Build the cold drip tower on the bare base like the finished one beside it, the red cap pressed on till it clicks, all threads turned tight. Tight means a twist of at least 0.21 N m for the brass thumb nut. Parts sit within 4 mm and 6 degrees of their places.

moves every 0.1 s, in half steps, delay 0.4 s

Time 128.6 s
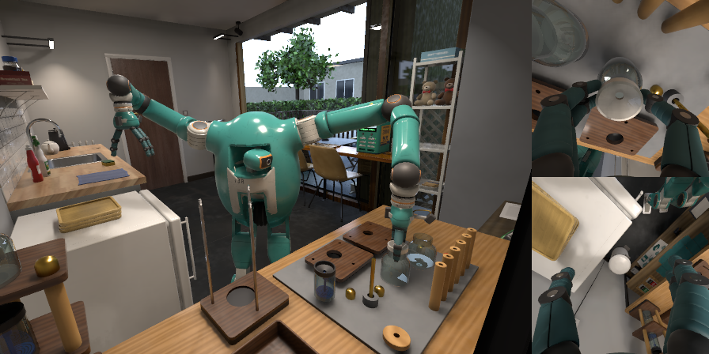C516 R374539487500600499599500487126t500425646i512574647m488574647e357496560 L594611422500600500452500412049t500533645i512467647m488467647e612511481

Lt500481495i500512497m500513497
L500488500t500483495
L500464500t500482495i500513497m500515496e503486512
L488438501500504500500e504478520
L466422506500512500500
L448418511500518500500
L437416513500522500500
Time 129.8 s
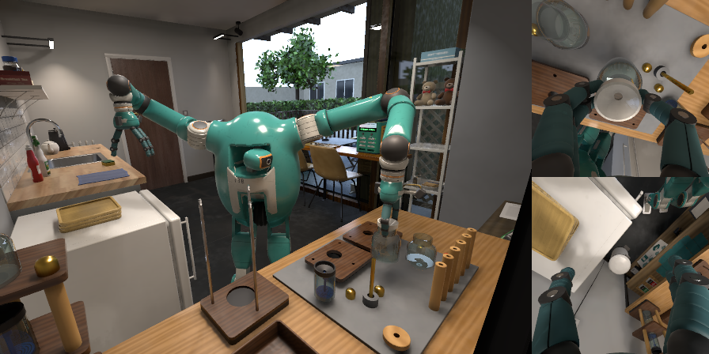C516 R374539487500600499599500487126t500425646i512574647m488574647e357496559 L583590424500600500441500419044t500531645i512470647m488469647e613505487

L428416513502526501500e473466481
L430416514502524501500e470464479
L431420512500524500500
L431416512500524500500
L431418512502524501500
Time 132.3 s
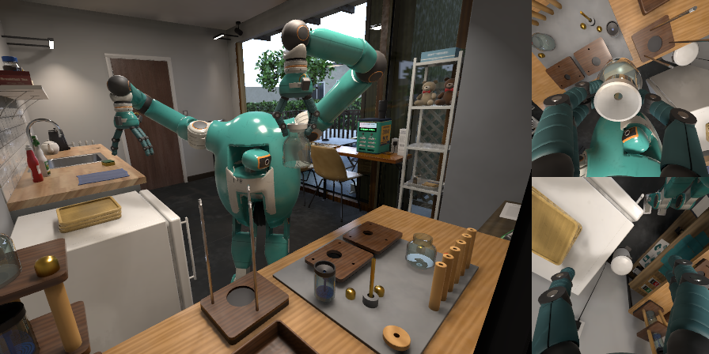C516 R371539492500600499598500482126t500425646i512574647m488574647e358496563 L519520432500600500401500485044t500531645i512470647m488469647e583477470

B506495444
B504496457
B503498472
B501499488
hold
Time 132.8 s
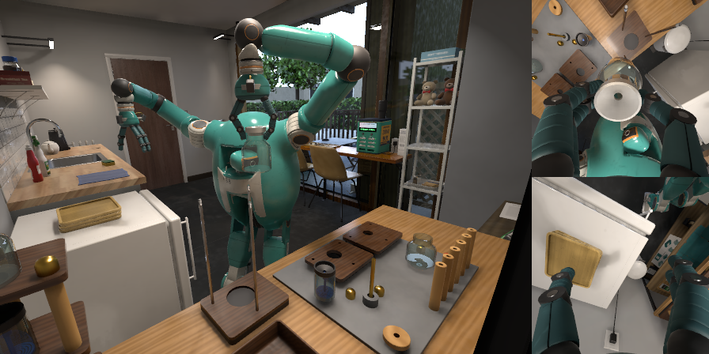C516 R360539518500600499591500459126t500425646i512574647m488574647e364496590 L489520424500600500400500508044t500531645i512470647m488469647e562477447

hold
hold
hold
hold
hold
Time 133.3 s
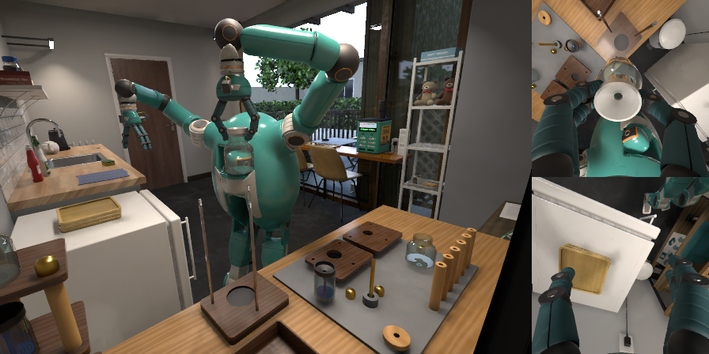C516 R358539526500600499588500453126t500425646i512574647m488574647e368496600 L481520423500600500401500515044t500531645i512470647m488469647e552477439

hold
L497506479
L493514453
L490522436
L490526431497500501500
L491544443
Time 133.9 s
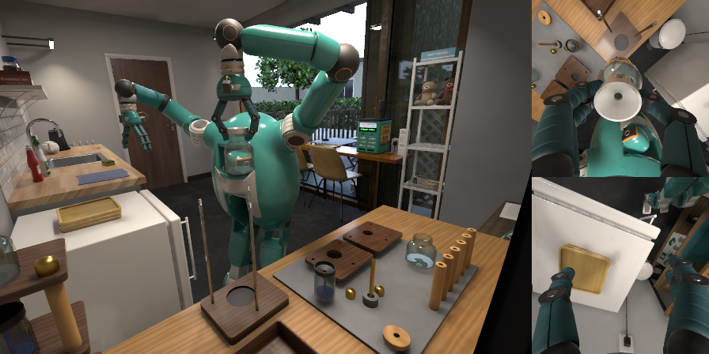C516 R358539526500600499588500453126t500425646i512574647m488574647e368496599 L481520423500600500401500515044t500531645i512470647m488469647e552477439

L493564457
L497584479e504522486
L499596493
L498598499
L498598499
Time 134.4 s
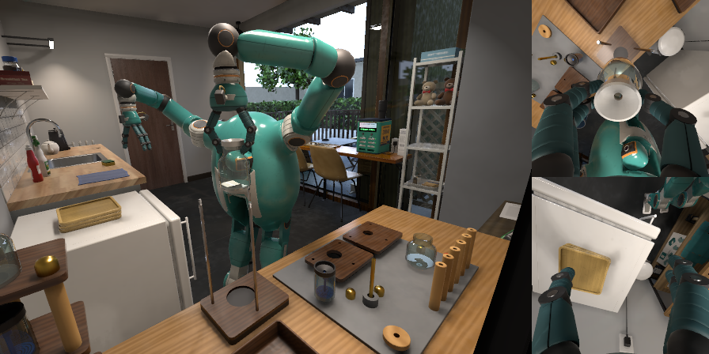C516 R358539526500600499588500453126t500425646i512574647m488574647e368496599 L478528408500600500401500515044t500531645i512470647m488469647e548481434

L500598500
L500600500e497530483
L500600500e490526484
L498600499
L498596499
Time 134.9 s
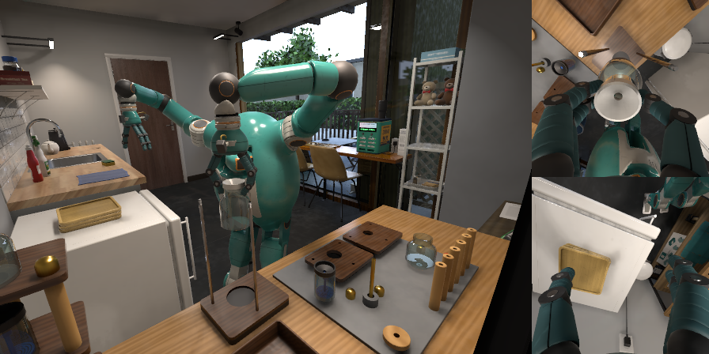C516 R358539526500600499588500453126t500425646i512574647m488574647e368496599 L478554405500600499401500515044t500531645i512470647m488469647e548489429

L500600500
L499596497
L498586499
L500566500e483526490
L500542500
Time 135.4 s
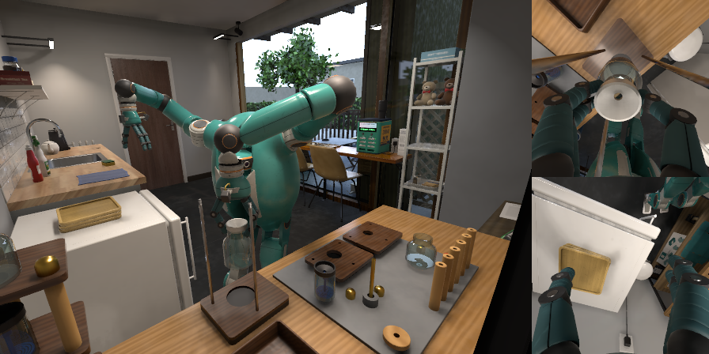C516 R358539526500600499588500453126t500425646i512574647m488574647e368496599 L478582405500600499401500515044t500531645i512470647m488469647e546499424

L500520500
hold
hold
hold
hold
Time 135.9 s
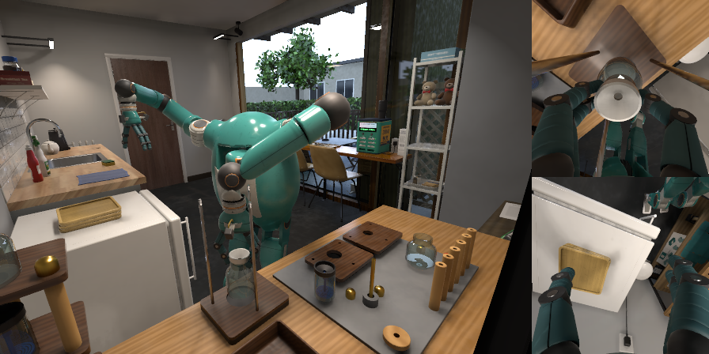C516 R358539526500600499588500453126t500425646i512574647m488574647e368496599 L477603404500600499401500515044t500531645i512470647m488469647e541508420

L495510502499500497500
L492522503
L494526504501500498500
L497520501
L500512500
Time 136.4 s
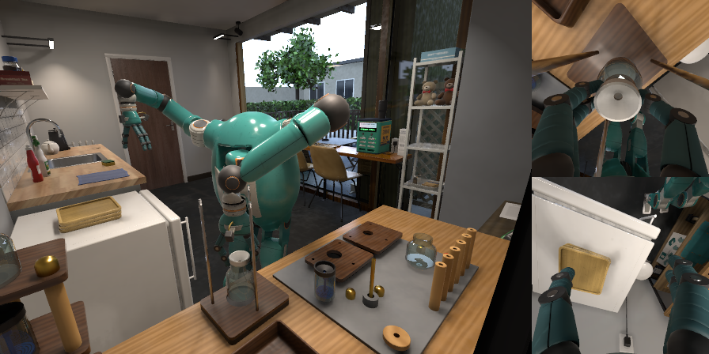C516 R358539526500600499588500453126t500425646i512574647m488574647e368496599 L477604405500600499401500515044t500531645i512470647m488469647e541508420

hold
hold
hold
Lt500491498i500507499m500507499
Lt500501500i500501500m500501500
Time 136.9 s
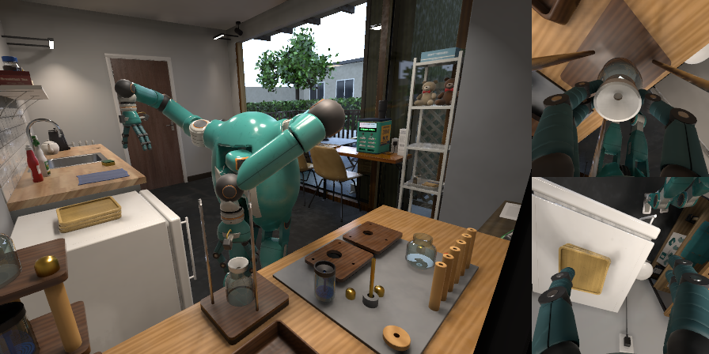C516 R358539526500600499588500453126t500425646i512574647m488574647e368496599 L476609405501600499401501515044t500531645i512470647m488469647e538511419

Lt500502500i500499500m500499500
Lt500503500i500497500m500497500
Lt500503500i500496500m500496500
Lt500507500i500492500m500492500
Lt500509500i500491500m500491500
L500500500m500494500
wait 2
L500488500
L500466500
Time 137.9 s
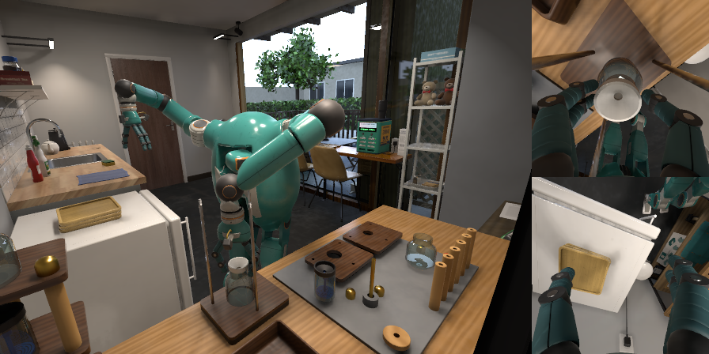C516 R358539526500600499588500453126t500425646i512574647m488574647e368496599 L476609405501600499401501515063t500541645i512461647m488460647e538511419

L500440500
L500418500
L500402500e518450517
L500398500
L499398502
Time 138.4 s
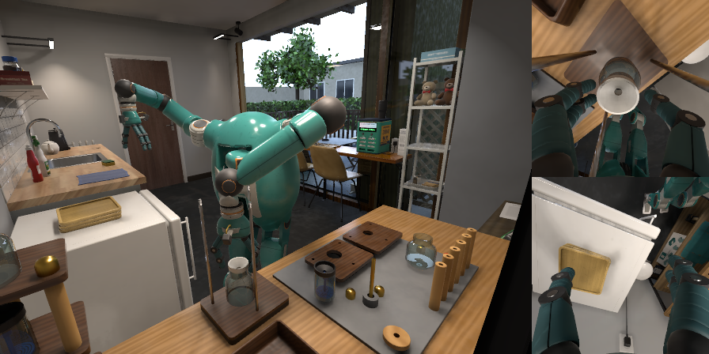C516 R358539526500600499588500453126t500425646i512574647m488574647e368496599 L476604405501600499401501515067t500543645i512458647m488459647e539510419

L499396502
L502398501
L500400500e506462520
L500402500e502462521
L500408500e499468517
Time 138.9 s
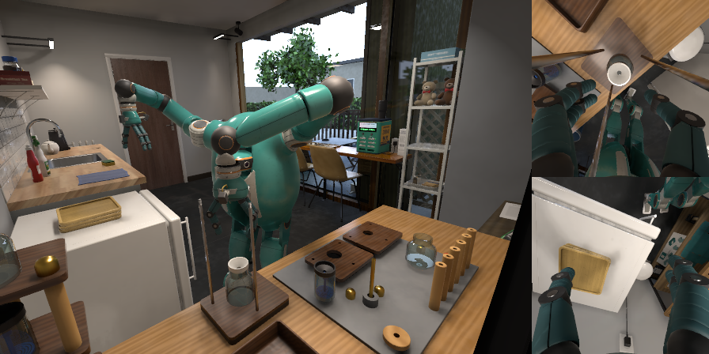C516 R358539526500600499588500453126t500425646i512574647m488574647e368496599 L476577405501600499401501515067t500543645i512458647m488459647e544498424

L500426500e495478511
L500446500e497486507
L500468500e497490505
hold
hold
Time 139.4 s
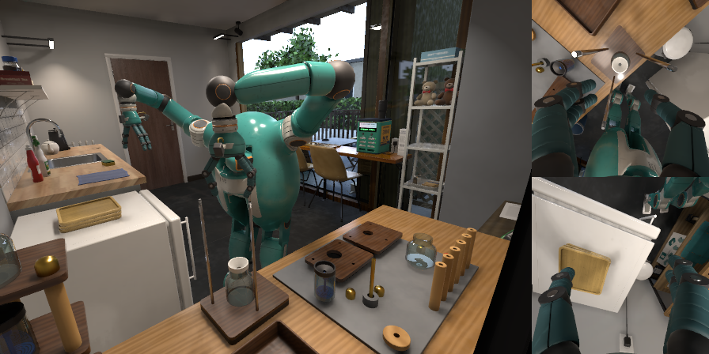C516 R358539526500600499588500453126t500425646i512574647m488574647e368496599 L476551405501600499401501515067t500543645i512458647m488459647e546488429

L500500500
hold
B497502504
B490506517
B481513534
B471519548
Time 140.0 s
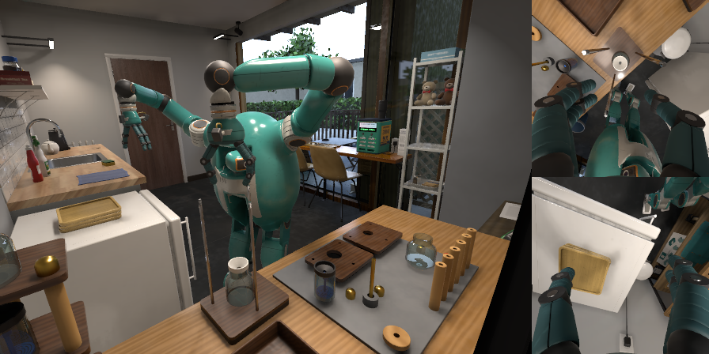C516 R358539526500600499588500453126t500425646i512574647m488574647e368496599 L476545405501600499401501515067t500543645i512458647m488459647e546486431

B464522559
B461523564
B462523563
B466522558
B472518548
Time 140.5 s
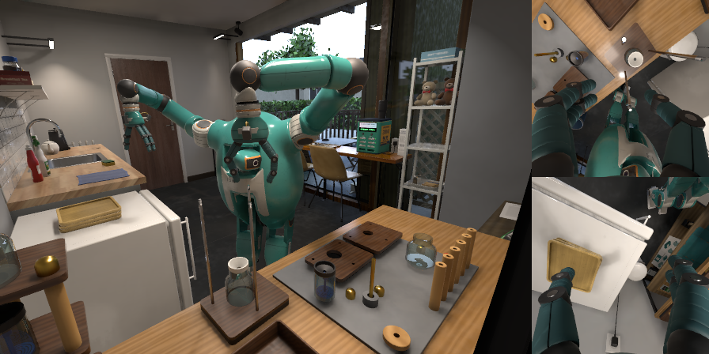C516 R367539519500600499592500461126t500425646i512574647m488574647e370496593 L496545409502600500400502506067t500543645i512458647m488459647e563486442

B480512534
B491506516
hold
hold
hold
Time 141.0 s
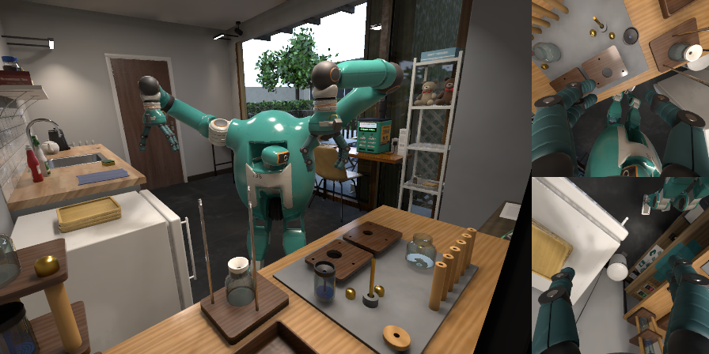C516 R393539507500600499599500483126t500425646i512574647m488574647e379496579 L543545430501600500401501483067t500543645i512458647m488459647e601486475

hold
hold
hold
hold
hold
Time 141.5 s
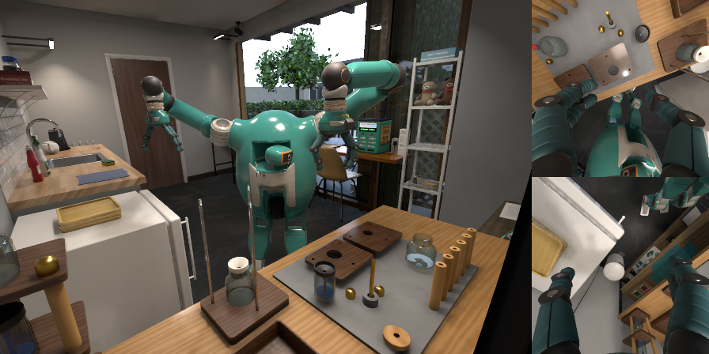C516 R395539505500600500599500486126t500425646i512574647m488574647e380496578 L547545432501600500402501481067t500543645i512458647m488459647e605486480

hold
L516512490497506501500t500498500i500502500m500502500
L532526478496514500500t500490500i500510500m500510500
L549538465495520502500t500488500i500512500m500512500
L561546458492526503500t500488500i500512500m500512500
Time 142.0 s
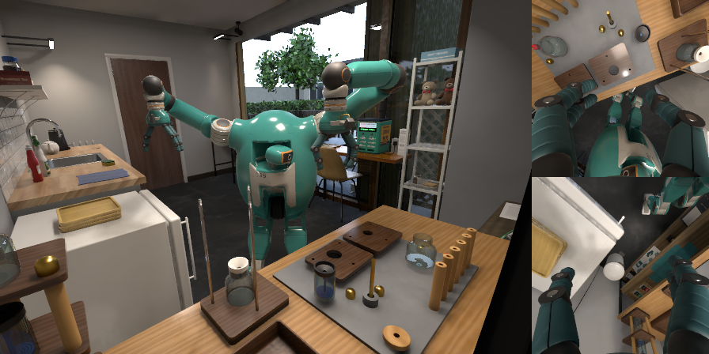C516 R396539505500600499599500486126t500425646i512574647m488574647e380496578 L548545432501600500402501481067t500543645i512458647m488459647e605486480

L569552455490528502500t500497499i500503499m500503499
L570552453490528502500t500489498i500508498m500509498
L571554451490530502500t500499500i500502500m500502500
L570554453490530502500t500491498i500508499m500508498e528528511
L568552452490528502500t500501501i500501501m500500501e523526508
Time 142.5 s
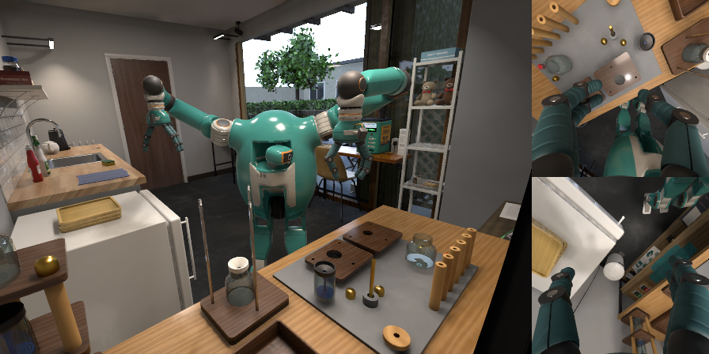C516 R396539505500600499599500486126t500425646i512574647m488574647e380496578 L558553425500600495400499495046t500532645i512469647m488469647e611492481

L568552452489528504500t500495499i500504499m500504499e520530505
L570556453490530502500t500503502i500498501m500498501e517534501
L571552451488530501500e512532497
L570554453490530502500t500503501
L568552454490528502500
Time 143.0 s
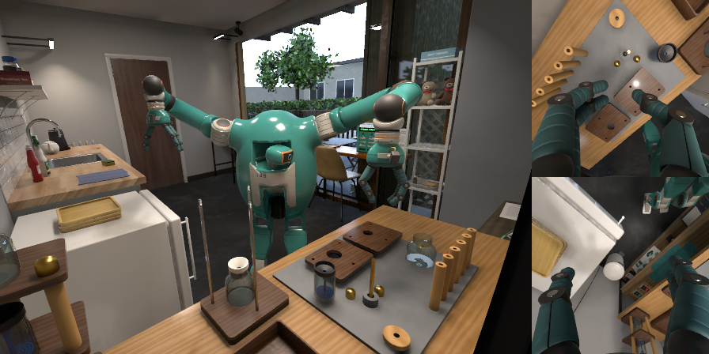C516 R396539505500600499599500486126t500425646i512574647m488574647e380496578 L577567412495599487403498523031t500524644i512476646m488476646e619500483

L565548455490528502500
L558544461490526502500
L542534471493518501500
L529522480496512500500
L511510490
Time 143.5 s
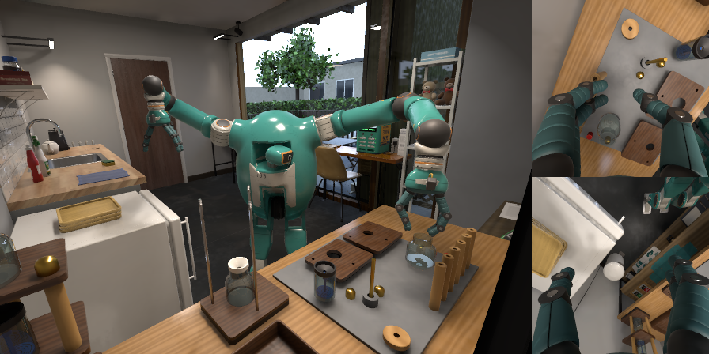C516 R396539505500600499599500486126t500425646i512574647m488574647e380496578 L597582399487597481413498549035t500527646i512474647m488475646e622511481

hold
L500500500
hold
hold
hold
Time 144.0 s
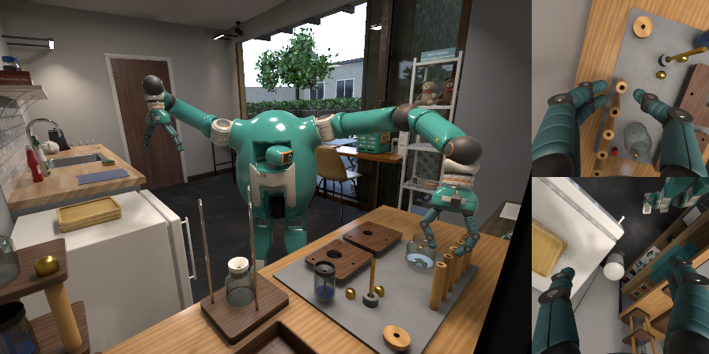C516 R396539505500600499599500486126t500425646i512574647m488574647e380496578 L607590392483596479421500562035t500527645i512474647m488475646e620518477

L497520501
L495542502
L495554502
L497556501
L500546500
L498532499
L498518499
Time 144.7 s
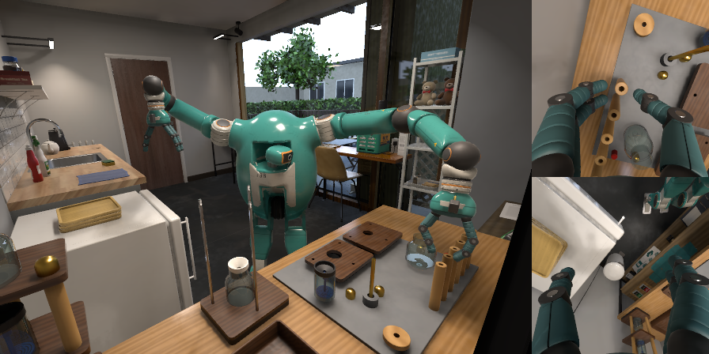C516 R396539505500600499599500486126t500425646i512574647m488574647e380496578 L606595392483596478421500562035t500527645i512474647m488475646e620520477

hold
hold
hold
hold
Lt500495500i500505500m500505500
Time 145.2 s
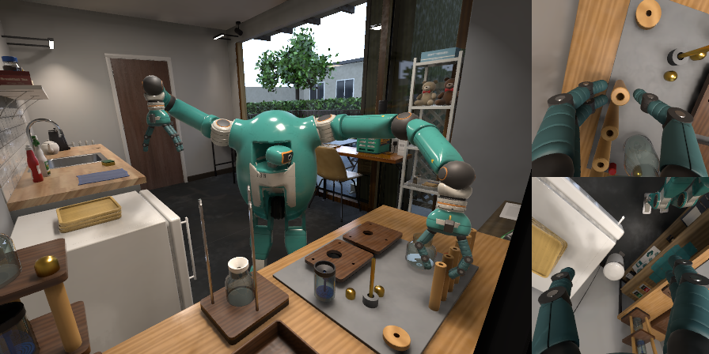C516 R396539505500600499599500486126t500425646i512574647m488574647e380496578 L606606392483596478421500562035t500527645i512474647m488475646e619526475

hold
Lt500495500i500505500m500505500
Lt500495500i500505500m500505500
Lt500495500i500505500m500505500
Lt500495500i500505500m500505500
Lt500495500i500505500m500505500
Lt500495500i500505500m500505500
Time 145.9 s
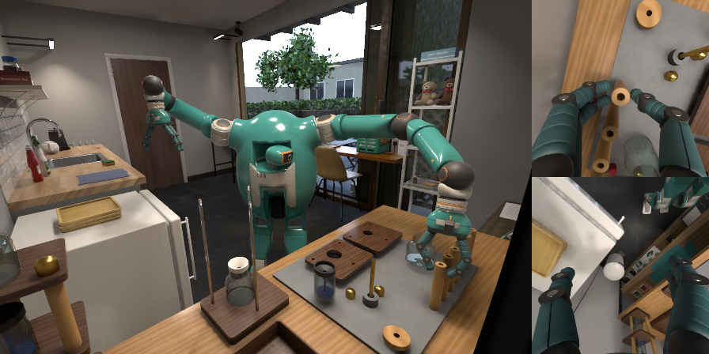C516 R396539505500600499599500486126t500425646i512574647m488574647e380496578 L606606392483596478421500562025t500522645i512479647m488479646e619526475

Lt500498499i500502499m500501499
Lt500495497i500504498m500503498
Lt500491496i500507497m500506497
Lt500490496
L500486500i500508497m500506498
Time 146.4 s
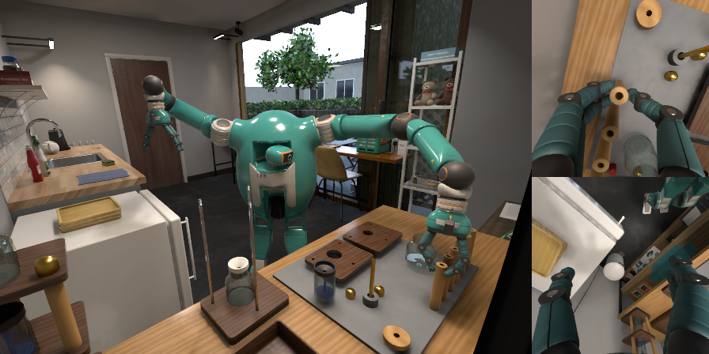C516 R396539505500600499599500486126t500425646i512574647m488574647e380496578 L606605392483596478421500562015t500517646i512484647m488485647e619526475

L500464500
L500444500e503468508
L499436502500502500500e503464508
L489428506500504500500e504464511
L469424514502508501500e506462516
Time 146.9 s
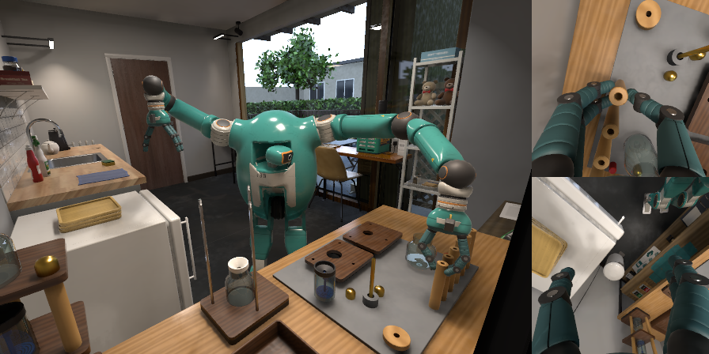C516 R396539505500600499599500486126t500425646i512574647m488574647e380496578 L606603392483596479421500562013t500516645i512484647m488485646e619525476

L451416521500512500500e506456516
L441422528503516499500e502460514
L436416530501518498500e500460513
L435416531501518498500e499462513
L433416531503518499500e492464507
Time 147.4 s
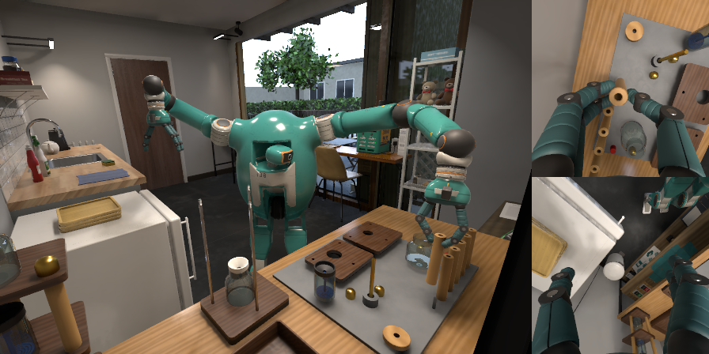C516 R396539505500600499599500486126t500425646i512574647m488574647e380496578 L601584394482596479424500565013t500516645i512484646m488485646e621515479

L433420531503516499500e488466503
L433418531503518499500
L433416531503518499500
L433420531503518499500
L433418531501518498500
